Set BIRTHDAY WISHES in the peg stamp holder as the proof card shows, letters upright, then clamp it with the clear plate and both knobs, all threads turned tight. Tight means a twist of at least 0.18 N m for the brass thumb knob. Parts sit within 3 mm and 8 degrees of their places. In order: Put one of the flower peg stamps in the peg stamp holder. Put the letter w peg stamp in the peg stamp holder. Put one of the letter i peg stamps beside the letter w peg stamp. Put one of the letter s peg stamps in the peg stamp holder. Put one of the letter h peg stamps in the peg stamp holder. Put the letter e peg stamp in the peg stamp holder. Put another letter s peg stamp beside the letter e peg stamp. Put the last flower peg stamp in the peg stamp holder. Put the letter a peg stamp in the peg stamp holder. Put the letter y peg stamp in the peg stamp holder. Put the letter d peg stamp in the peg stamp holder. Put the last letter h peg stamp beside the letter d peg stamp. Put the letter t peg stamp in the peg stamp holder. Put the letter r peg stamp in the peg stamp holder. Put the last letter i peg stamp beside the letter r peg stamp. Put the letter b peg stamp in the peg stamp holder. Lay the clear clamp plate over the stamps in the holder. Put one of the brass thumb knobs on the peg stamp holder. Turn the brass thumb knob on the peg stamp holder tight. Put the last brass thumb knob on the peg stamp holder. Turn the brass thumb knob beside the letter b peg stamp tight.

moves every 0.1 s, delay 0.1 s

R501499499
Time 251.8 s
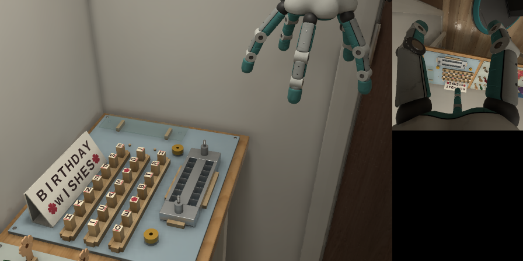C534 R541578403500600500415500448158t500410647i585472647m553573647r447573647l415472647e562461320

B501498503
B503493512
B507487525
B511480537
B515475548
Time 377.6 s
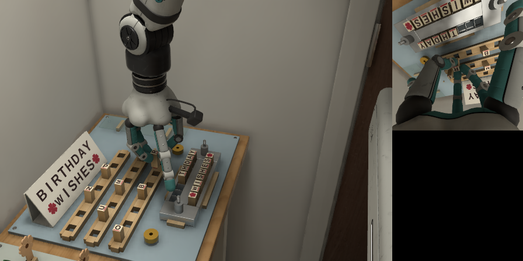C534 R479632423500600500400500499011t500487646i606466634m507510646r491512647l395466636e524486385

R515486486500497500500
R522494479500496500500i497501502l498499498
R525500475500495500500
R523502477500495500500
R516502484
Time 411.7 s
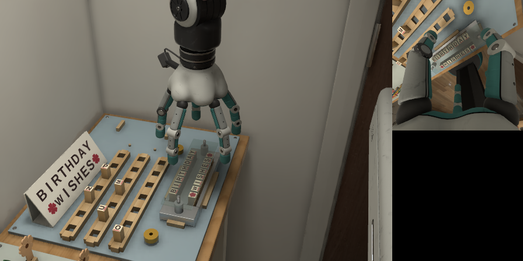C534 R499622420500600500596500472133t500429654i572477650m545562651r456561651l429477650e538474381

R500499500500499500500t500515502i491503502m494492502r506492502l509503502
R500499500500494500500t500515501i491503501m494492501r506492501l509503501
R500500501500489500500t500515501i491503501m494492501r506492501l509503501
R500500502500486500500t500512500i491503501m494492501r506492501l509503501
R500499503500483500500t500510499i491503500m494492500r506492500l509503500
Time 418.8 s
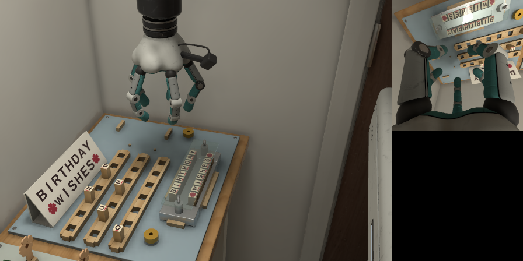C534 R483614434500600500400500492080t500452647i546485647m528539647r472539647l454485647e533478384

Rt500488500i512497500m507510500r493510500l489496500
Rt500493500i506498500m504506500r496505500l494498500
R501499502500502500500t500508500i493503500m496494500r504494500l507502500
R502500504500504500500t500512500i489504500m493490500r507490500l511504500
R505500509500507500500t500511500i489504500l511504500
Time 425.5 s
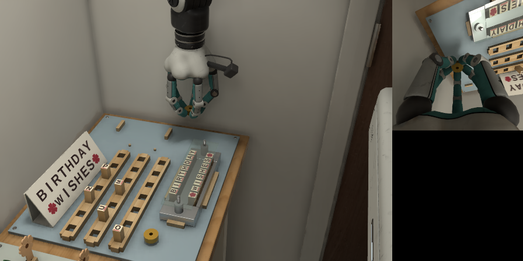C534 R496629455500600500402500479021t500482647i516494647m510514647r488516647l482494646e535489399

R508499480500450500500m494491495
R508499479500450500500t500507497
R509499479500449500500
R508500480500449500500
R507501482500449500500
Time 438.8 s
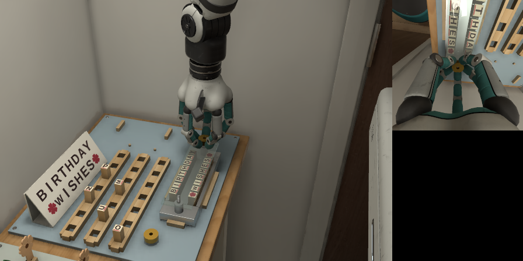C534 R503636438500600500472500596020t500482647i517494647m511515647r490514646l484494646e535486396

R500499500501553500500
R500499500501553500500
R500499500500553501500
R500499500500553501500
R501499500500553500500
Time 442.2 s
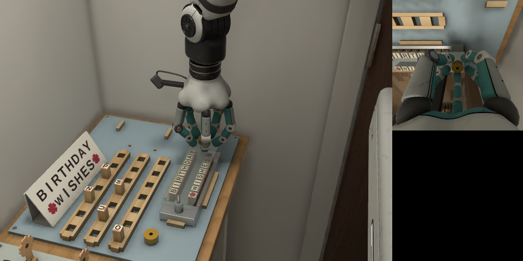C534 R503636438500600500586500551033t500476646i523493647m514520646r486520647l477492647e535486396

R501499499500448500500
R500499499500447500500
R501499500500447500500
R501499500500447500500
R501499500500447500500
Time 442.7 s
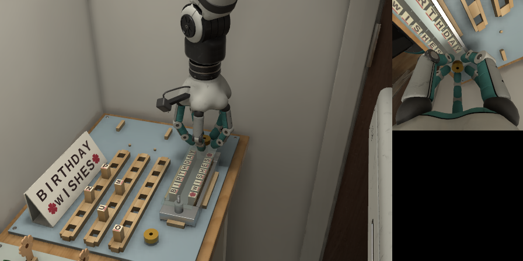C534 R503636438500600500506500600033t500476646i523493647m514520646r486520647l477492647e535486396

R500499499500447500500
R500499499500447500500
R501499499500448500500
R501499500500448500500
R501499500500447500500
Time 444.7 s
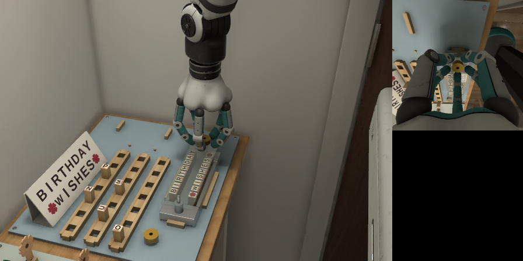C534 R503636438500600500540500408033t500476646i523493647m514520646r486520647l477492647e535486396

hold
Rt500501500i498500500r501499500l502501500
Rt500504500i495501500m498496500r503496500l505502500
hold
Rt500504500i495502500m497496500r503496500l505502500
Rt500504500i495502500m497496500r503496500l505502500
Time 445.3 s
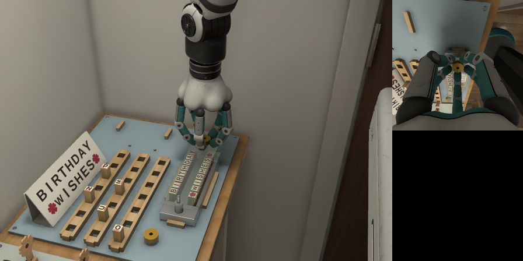C534 R503636438500600500540500408025t500480646i519494647m512516646r488516647l481494647e535486396

Rt500504500i499501499m497496500r503496500l501500499
Rt500504500m500501500r500500499
Rt500501499i494502497m498497498r503496497l506501497
Rt500504497i489504495m495493495r506493495l511503495
R501500499t500507495i485505493m492489493r509489493l514505493
R501500499500502500500t500508496m492489493r509488493l514505493
R501499499500519500500
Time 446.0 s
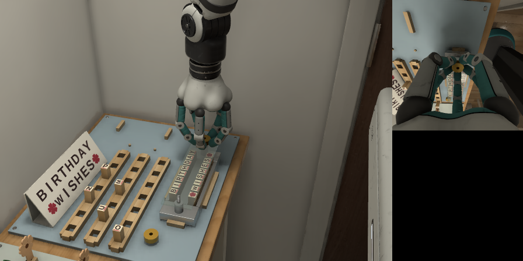C534 R503636438500600500540500408020t500483646i517494647m511514646r489515646l483495646e535486396

R501499499500540500500r508489494l513504494
R501499499500551500500l514503493
R501499499500553500500m491491494
R501500499500553500500
R501499499500552500500
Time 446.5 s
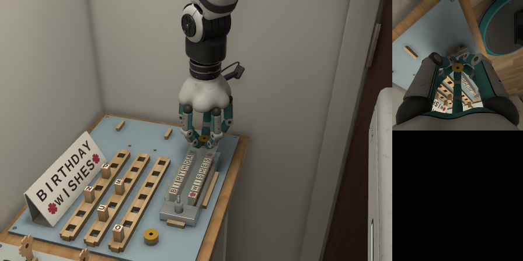C534 R503636438500600500464500407020t500482646i517494647m511514646r489514647l483495647e535486396

R501499499500552500500
R500500500500553500500
R500500500500553500500
R500499499500553500500
R500499499500553500500
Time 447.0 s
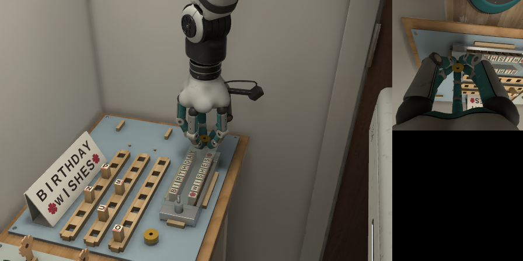C534 R503636438500600500403500477020t500482646i517494647m511514646r489514647l483495647e535486396

R501500500500553500500
R501500500500553500500
R500499500500553501500
R500499500500553501500
R501500500500553500500
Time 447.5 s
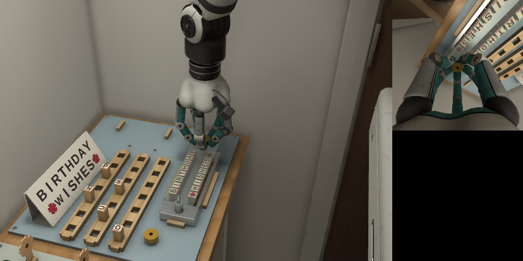C534 R503636438500600500426500568020t500482646i517493647m511514646r489514647l483495647e535486396

R500500500500553500500
R500499500500553500500i487506493m492491494r509491493
R501499500500553501500
R500500500500553501500
R500499500500553500500
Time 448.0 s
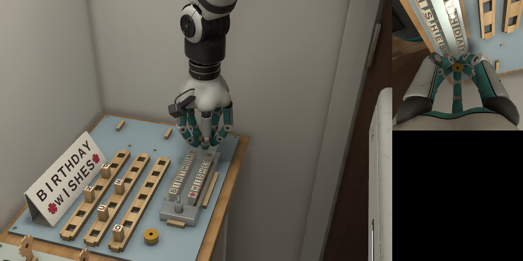C534 R503636438500600500515500599020t500482646i517494647m511514646r489514647l483495647e535486396

R500499500500553500500t500508496l513503494
R500500500500553500500
R501499500501553500500
R501499500501552500500
R501500500500552500500
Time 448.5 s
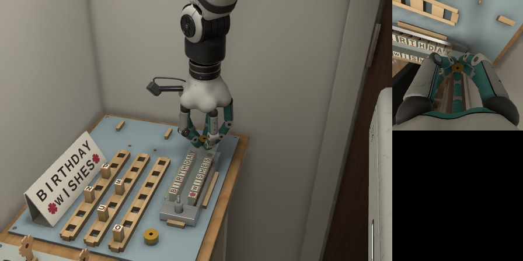C534 R503636438500600500590500543020t500483646i517494647m511514646r489514647l483495647e534486396

R501500500500553501500
R501499500500553500500
R501499500500553500500r509490493l514502493
R501500500500549500500
R501499499501531500500
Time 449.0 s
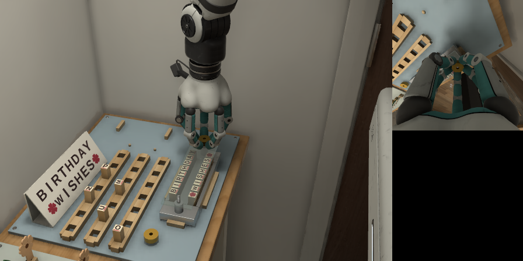C534 R503636438500600500587500450020t500483646i517494647m511514646r489514647l483495647e535486396

R501499499501512500500
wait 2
Rt500506497i490504495m494493495r507492495l510502495
Rt500502499i496501499m498498499r502497499l504501499
Rt500499500i501500500m500501500r500501500l499500500
R501500500
Ri501500499m500501499r500501499
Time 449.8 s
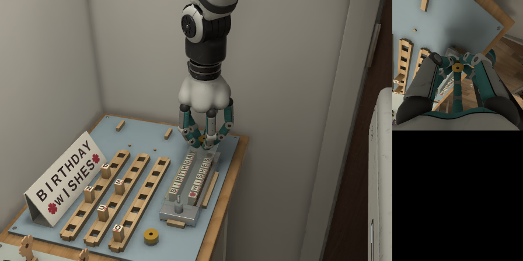C534 R503636438500600500576500435023t500481646i519493647m512516647r488516647l481494648e535486396

Rt500499500m501501500r500501500l499499500
Rt500497500i503499500m502502500r498502500l497499500
Rt500495500i504499500m503503500r497504500l496498500
Rt500497500l495498499
Rm501502500r499502500l498499500
R500499499500496500500l498499500
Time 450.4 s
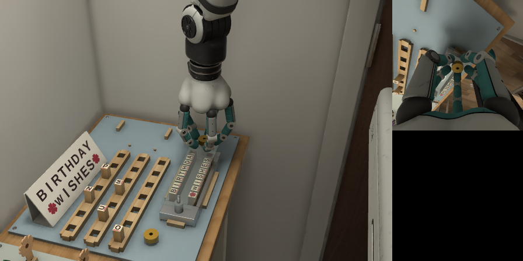C534 R503637438500600500576500435031t500477646i523492647m514519646r485519647l477493647e535486396

R500499499500478500500
R501499499500458500500t500499500l500500499
R501499500500448500500
R501499500500446500500l501500500
R501499500500446500500
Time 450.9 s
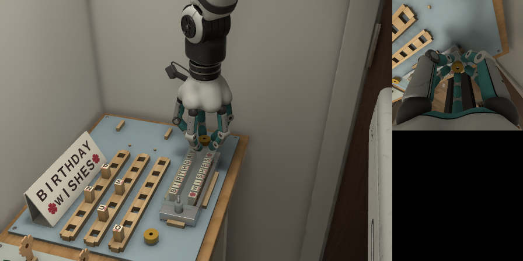C534 R503637438500600500600500501032t500476646i523492647m514519646r486519647l477492646e534486396

R501499499500447500500
R501499499500447500500
R501499499500446500500
R500499500500446500500
R500499500500446500500
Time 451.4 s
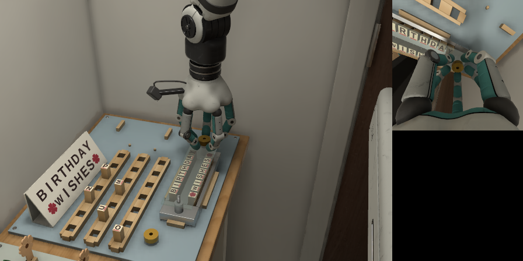C534 R503636438500600500554500584032t500476646i523492647m514519646r486519647l477492647e534486396

R501499499500446500500
R501499499500446500500
R501499500500446500500
R501500500500446500500
R501500499500446500500
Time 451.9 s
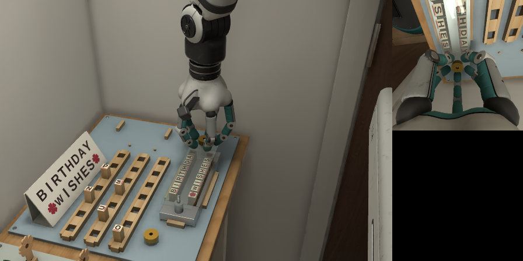C534 R503637438500600500459500591032t500476646i523492647m514519646r486519647l477492647e534486396

R501499499500446500500
R500499499500446500500
R500499500500457500500
R501499500500477500500
hold
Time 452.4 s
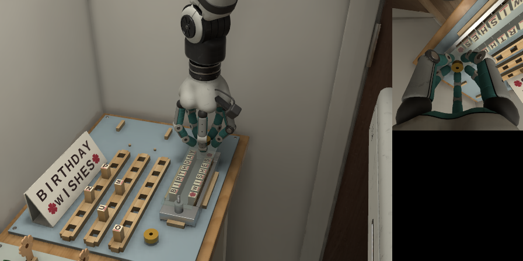C534 R503637438500600500406500534032t500476646i523492647m514519646r486519647l477492647e534486396

R501499499
hold
Rt500503500i496501499m498498500r503497499l504501499
Rt500505500i494502499m497496500r504496499l505502499
Ri495502500r503496500l505502500
Rt500505500i496502500m497496500r502496500l504502500
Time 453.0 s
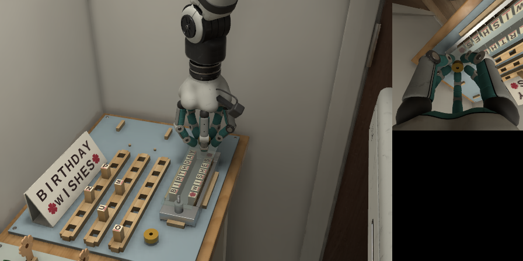C534 R503637438500600500406500534026t500479646i519494646m512517647r488517646l481493646e534486396

Rt500499500i496502500m497496500r502496500l504502500
Rt500502498i497501498m498497498r502497498l503501498
Rt500508496i489503494m493491494r507491494l511503494
Rt500514493i482506489m489485489r511485489l518506489
R501499500500510500500t500515492i480507487m488483487r512483487l520507487
R501499500500531500500r511484488
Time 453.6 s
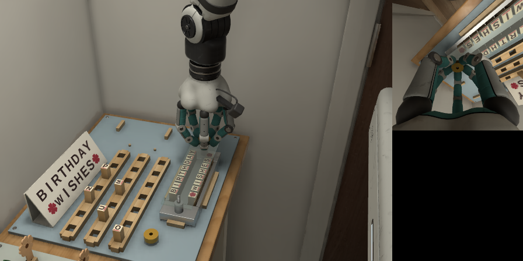C534 R503637438500600500406500535020t500482646i517494646m510515646r490515646l483494646e534487396

R500499499500547500500l519506488
R500499499500553500500
R501499500500555500500
R501498500500555500500
R501498499500554500500
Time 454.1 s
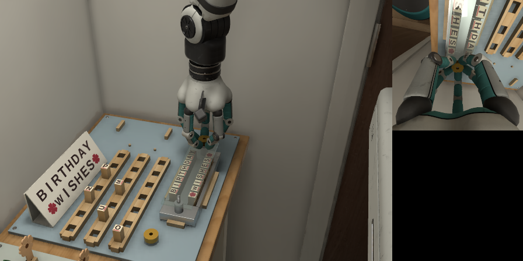C534 R503637438500600500468500595019t500482646i516494646m510514646r491515646l484495646e534487396

R501499499501554500500
R501499500501555500500i481507488r509483488
R500498500500555501500
R500499500500554501500
R501499500500554500500
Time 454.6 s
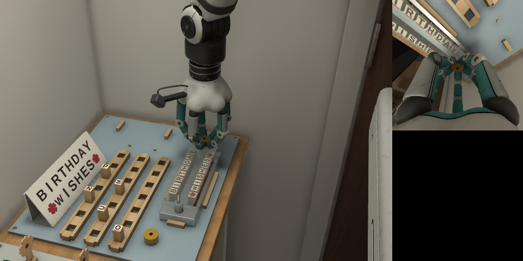C534 R503637438500600500563500578020t500482646i516494646m510514646r491515646l484495646e535487396

R501498499500553500500
R500499499500536500500
R500499500500515500500i482510488m488485489r507481489l520502488
hold
hold
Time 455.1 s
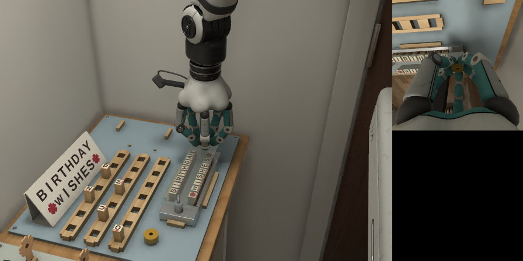C534 R503637438500600500596500527019t500482646i515492646m512513646r492516645l483497646e534487396

R500498500501514500500i483512488m486486489r505480489l521500488
R501498499501525500500
R501499499500519500500
hold
R500499500500502500500i483513488m486487489r504479489l521499488
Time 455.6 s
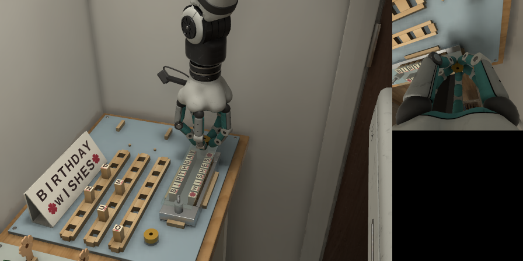C534 R503637438500600500600500504019t500482646i516493646m511513646r492515646l483496646e534487396

hold
hold
hold
R500499499500514500500
R501499499500525500500t500513493i484513488r505479488
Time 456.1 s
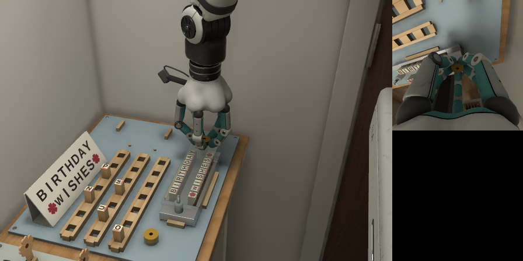C534 R503637438500600500600500501019t500482646i516494646m510514646r491515646l483495646e534487396

R501499499500520500500
hold
hold
Ri484514488m485487489r504478488l522498488
R500499499500503500500
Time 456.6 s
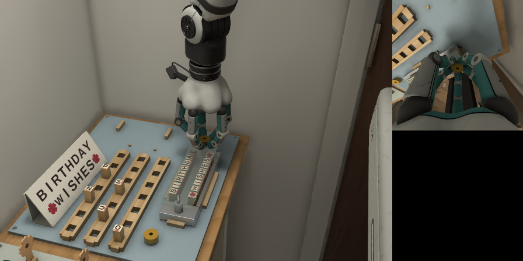C534 R503637438500600500598500479019t500482646i516493646m511513646r491515646l483495646e534487396

R500499499500515500500
R500499499500525500500
R500499500500519500500
R500499500501508500500i484516488r503477488
R500499500501503501500
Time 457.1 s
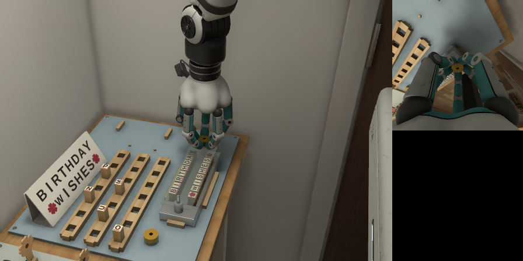C534 R503637438500600500590499457019t500482646i516493646m511513646r491515646l483496646e534487396

Rm484488488l522496487
hold
R500499500500503500500i484517487r504477487
R500499500500511500500
R500499500500518500500
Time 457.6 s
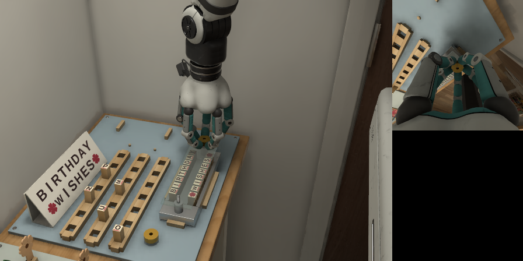C534 R503637438500600500589500454019t500482646i516493646m511513646r490515646l483495646e534487396

R500499500500514500500i485518487m483489489l522495488
Rm482488488r509483488
hold
Rt500511494m481489488r511485489
hold
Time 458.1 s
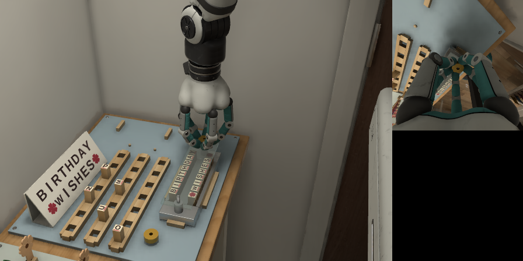C534 R503637438500600500581500442019t500483645i516493646m512514646r486510645l484495645e534487396

Rt500508496i486510491m486491491r509489492l516500492
Rt500503499i496505498m495497498r503496498l506499498
Rt500499500i501500500m501500500r499500500l499500500
Ri501500500
Rt500499499m500500499r500500499
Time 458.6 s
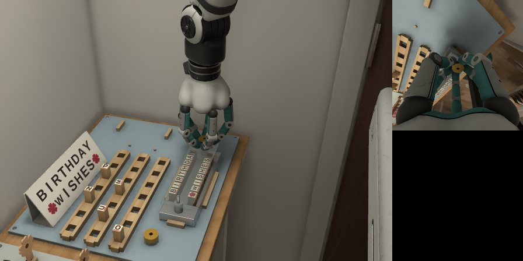C534 R503637438500600500581500441022t500482646i517493646m513515647r485512646l482496646e534487396

R501499499500501500500i501500499m500501499r500500499l500499499
Rt500497500i503500500m501503500r499502500l498498500
Rt500493501i507499500m502506500r498506500l494496500
Ri507500500r499507500
Rr500506501
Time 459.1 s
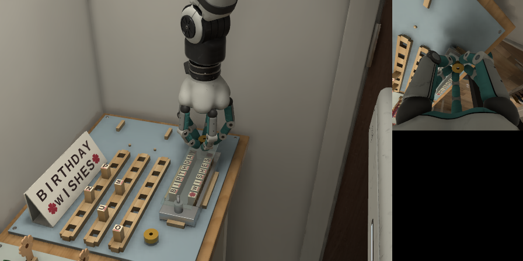C534 R503637438500600500580500441030t500477646i521492646m514518646r484515646l479493646e534487396

Ri502500501r501504501l498499501
R501496499500499500500
R500491499500495500500
R499486496500482500500
R498484491500468500500
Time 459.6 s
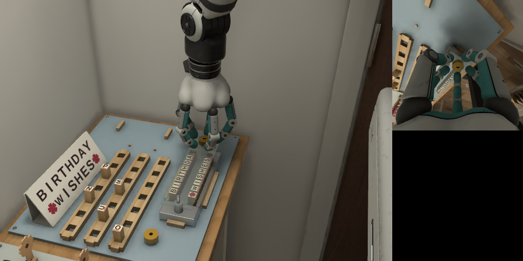C534 R503634438500600500584500446036t500474646i525492647m516521646r485520646l475492647e535484394

R495486486500457500500
R493491482500451500500
R491495479500449500500
R490498476500449500500
R489499472500448500500
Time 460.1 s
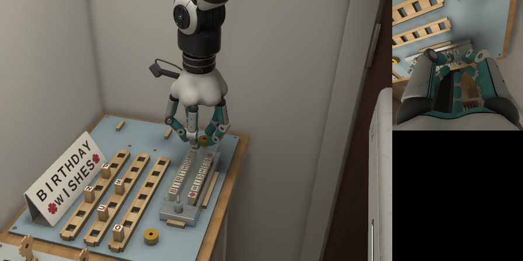C534 R499629429500600500597500526036t500474646i525492647m516521646r485520646l475492647e534480387

R488499470500448501500
R488499468499449500500
R487499468499449500500
R486499467500448500500
R486500466500448500500
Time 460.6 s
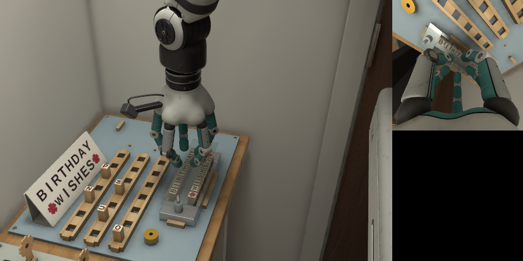C534 R492629413500600500534500594036t500474646i525492647m516521646r485520646l475492647e529478379

R487500466499449500500
R487499468499449500500
R488499469500448501500
R488499471500448501500
R489499473499449500500
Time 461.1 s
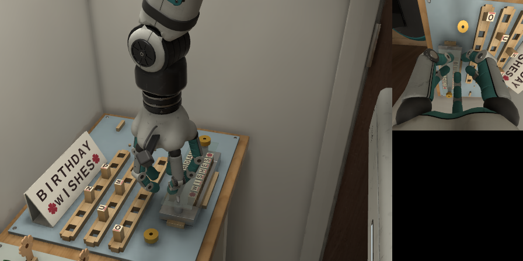C534 R484630395500600501443499582036t500474646i525492647m516521646r485520646l475492647e525476370

R491500476499449499500
R492502480500448500500
R494504484500450500500
R496507488499458500500
R498510493499469500500
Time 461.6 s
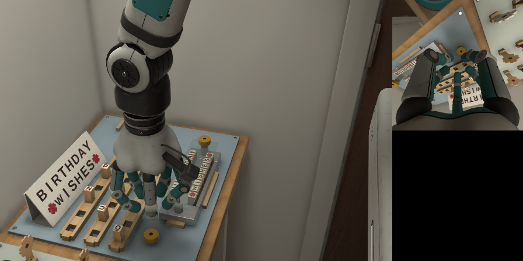C534 R480631384500600501400500503036t500474646i525492647m516521646r485520646l475492647e521478365

R499512497500483501500
R500512499500494501500
R501509500
R501506501500500500500
R501503501
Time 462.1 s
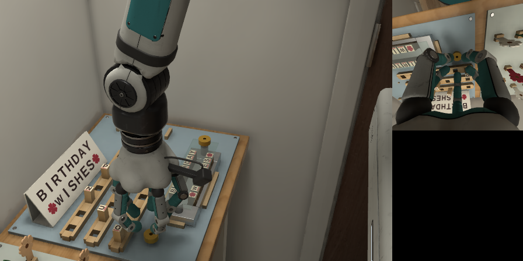C534 R479637383500600500402500481036t500474646i525492647m516521646r485520646l475492647e517481366

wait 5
R501499501
hold
hold
hold
R502504500500499500500
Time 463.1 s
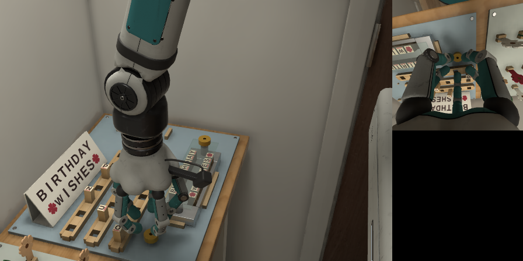C534 R479637383500600500402500481036t500474646i525492647m516521646r485520646l475492647e517482367

R502509500500498500500
R502512500500497500500
R501512500500496500500
R501512500
R501511501
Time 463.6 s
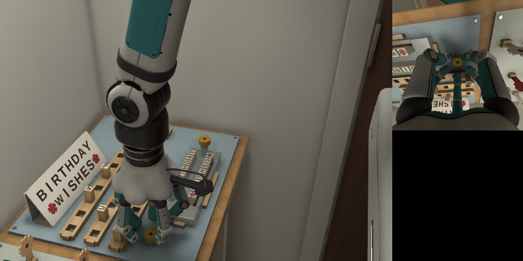C534 R479644383500600500403500476036t500474646i525492647m516521646r485520646l475492647e513486368

R501509501
R501506500
hold
hold
hold
